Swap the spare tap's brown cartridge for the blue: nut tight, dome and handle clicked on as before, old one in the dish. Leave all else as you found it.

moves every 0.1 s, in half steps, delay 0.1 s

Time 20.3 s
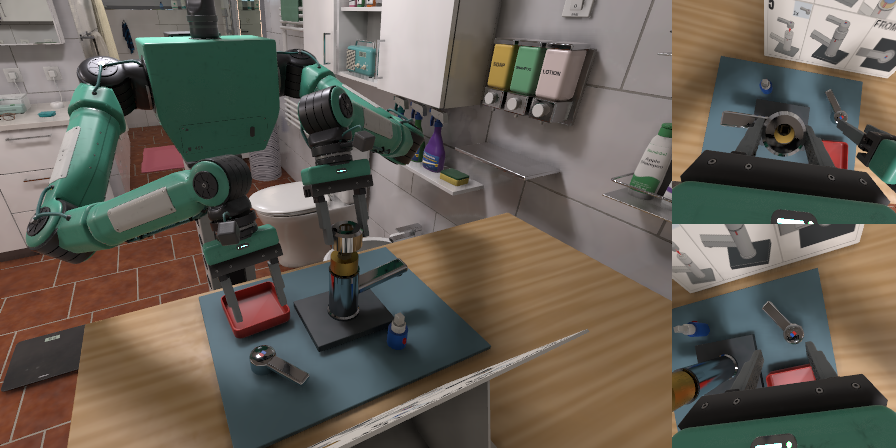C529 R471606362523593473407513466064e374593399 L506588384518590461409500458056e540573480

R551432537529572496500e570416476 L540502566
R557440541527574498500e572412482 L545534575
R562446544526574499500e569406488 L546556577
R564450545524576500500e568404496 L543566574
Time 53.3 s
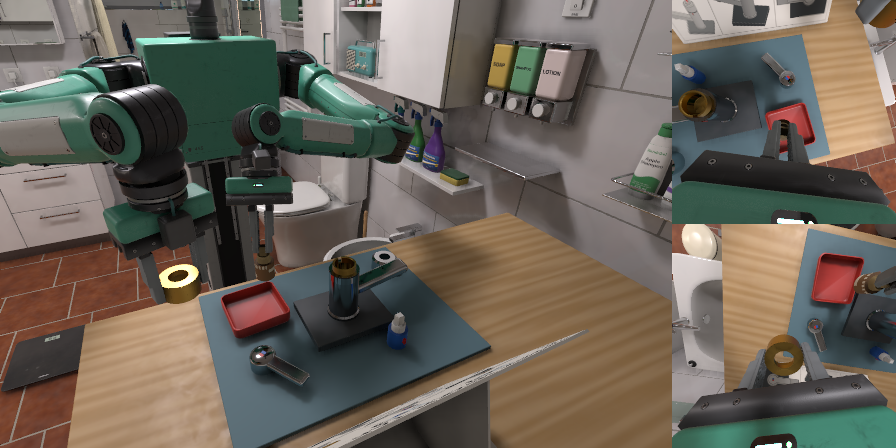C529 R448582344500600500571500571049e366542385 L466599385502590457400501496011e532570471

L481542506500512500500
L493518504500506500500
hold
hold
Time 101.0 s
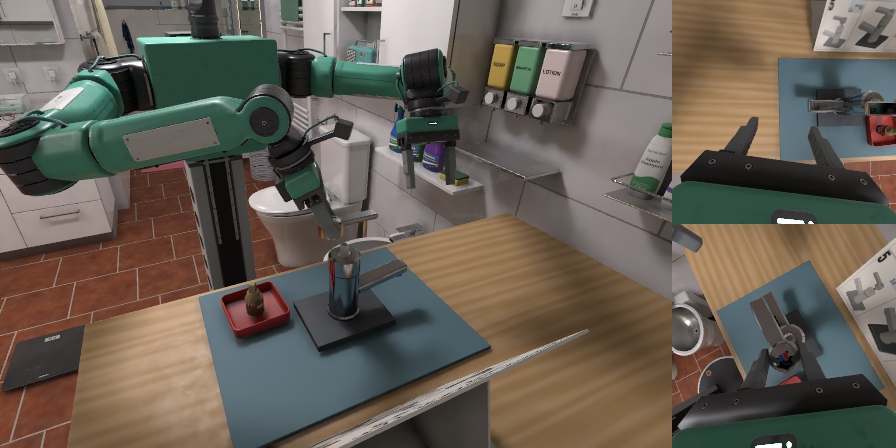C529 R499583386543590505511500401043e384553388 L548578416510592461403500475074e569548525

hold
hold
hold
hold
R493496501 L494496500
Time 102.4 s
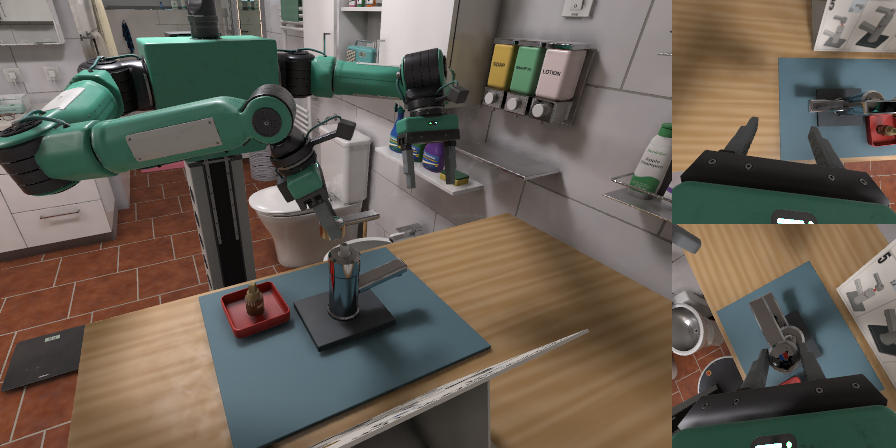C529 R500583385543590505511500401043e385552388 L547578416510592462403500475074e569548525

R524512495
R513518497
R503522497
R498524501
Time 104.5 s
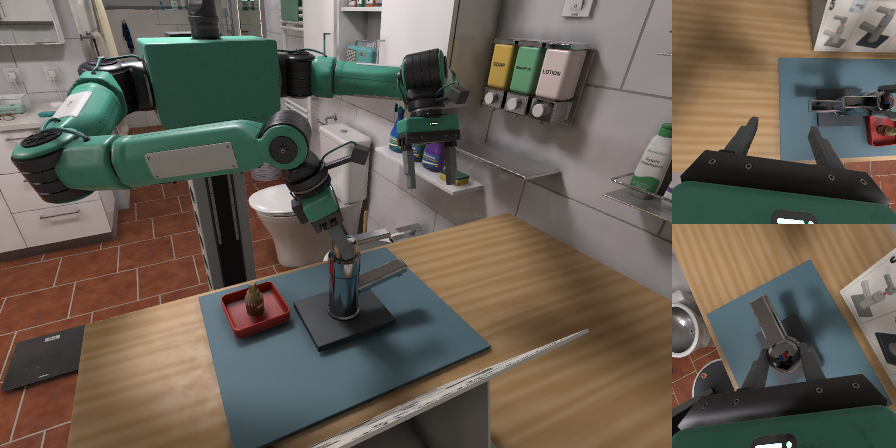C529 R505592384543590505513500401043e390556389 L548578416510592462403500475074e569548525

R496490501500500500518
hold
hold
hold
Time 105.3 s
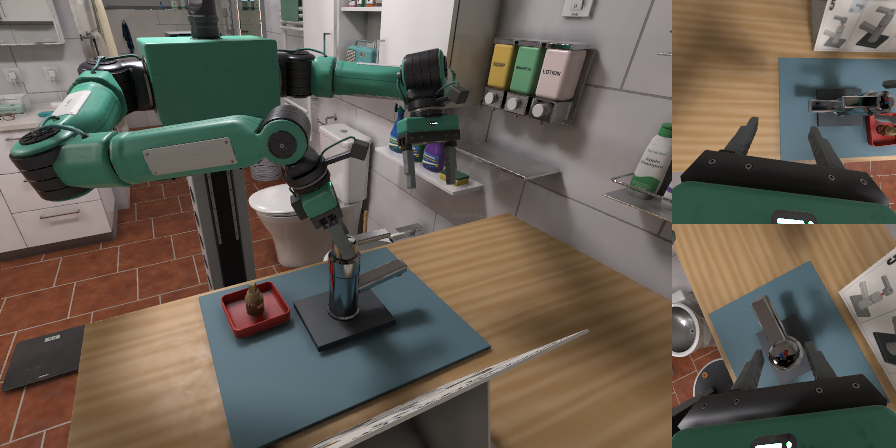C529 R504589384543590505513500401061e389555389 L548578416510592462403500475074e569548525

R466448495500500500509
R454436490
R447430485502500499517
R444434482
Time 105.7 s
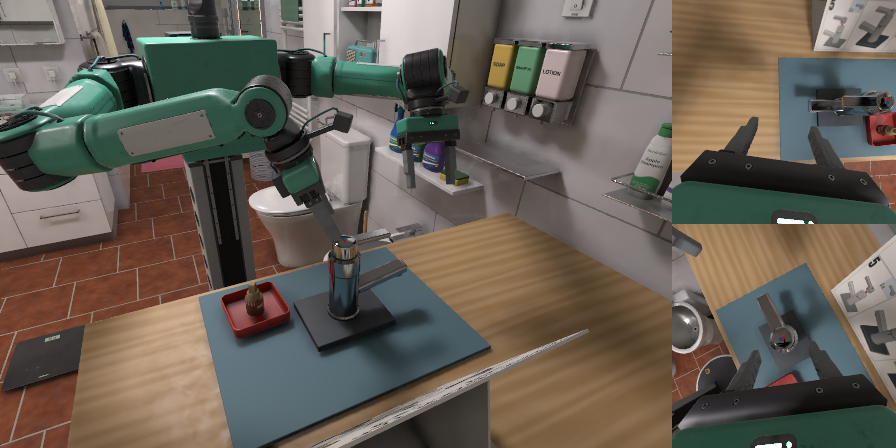C529 R495576382543590505513500401079e381549387 L548578416510592462403500475074e569548525

R449442484
R461458489
R475474496
R487486498
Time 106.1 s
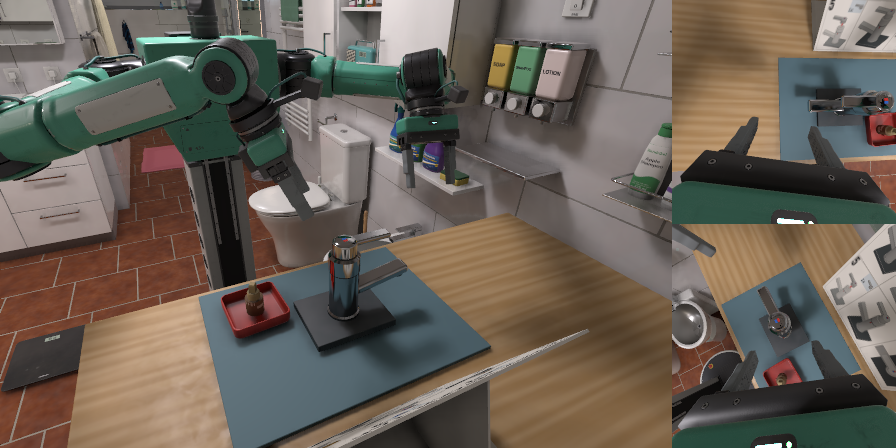C529 R487566379543590506513500401079e375545386 L547578416510592462403500475074e569548525

hold
hold
hold
hold
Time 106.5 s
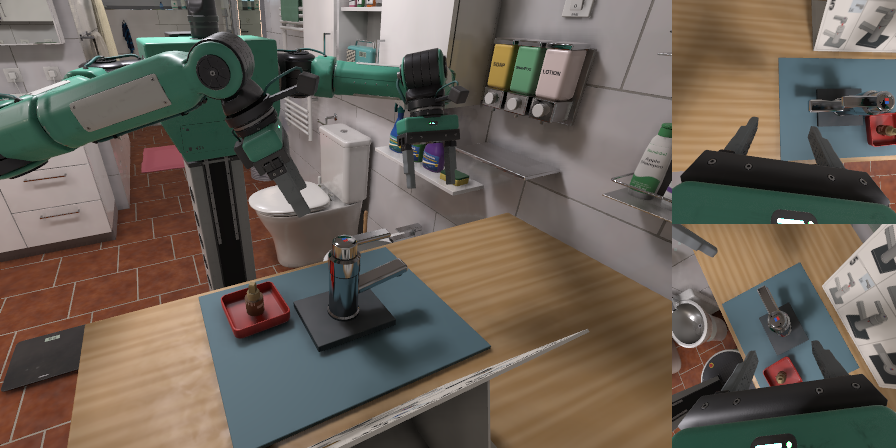C529 R487566379543590506513500401079e375545386 L548578416510592462403500475074e569548525

hold
hold
hold
hold
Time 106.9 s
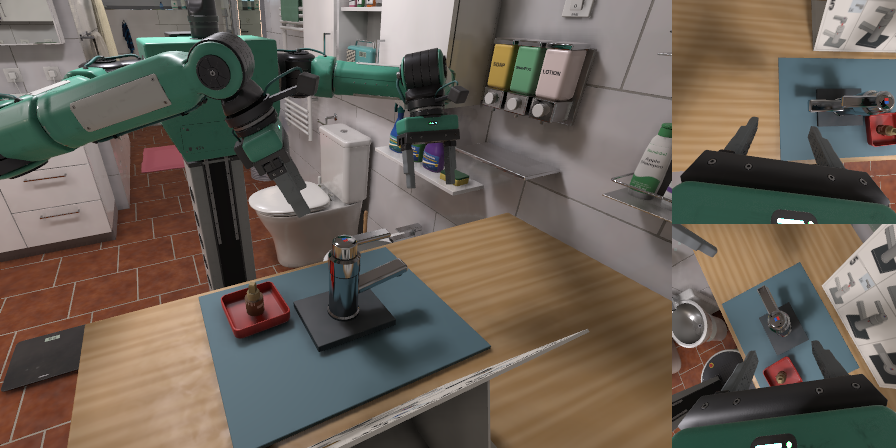C529 R487566379543590506513500401079e375545386 L547578416510592462403500475074e569548525

hold
hold
hold
hold
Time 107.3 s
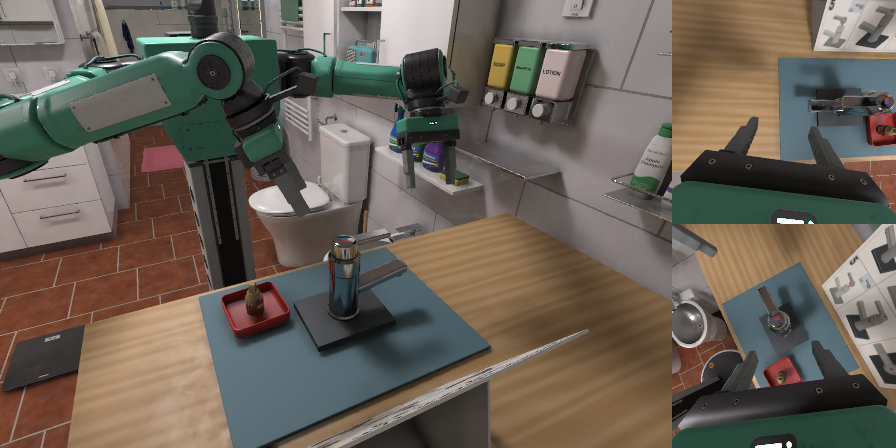C529 R487566379543590506513500401079e375545386 L547578416510592462403500475074e569548525

done
